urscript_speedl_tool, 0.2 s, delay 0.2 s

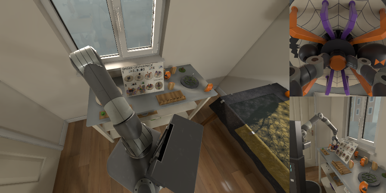R -381 744 639, 0 100 0, -27 0 96, 24, tips 0 -25 175, 30 126 156, 0 23 177, -30 126 156. Base. Head -63 53. Camera 830, 0 80 60, 100 0 0

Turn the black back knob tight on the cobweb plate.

speedl(in_tool([-0.006, -0.002, 0.000, -0.01, -0.03, 2.01]), a=5)
rq_move(239)
set_thumb([0.000, 0.000, 0.000])
set_index([0.000, 0.000, 0.000])
set_middle([0.000, 0.000, 0.000])
set_ring([0.000, 0.000, 0.000])
set_base([0.000, 0.000, 0.00])
set_head([0.00, 0.00])
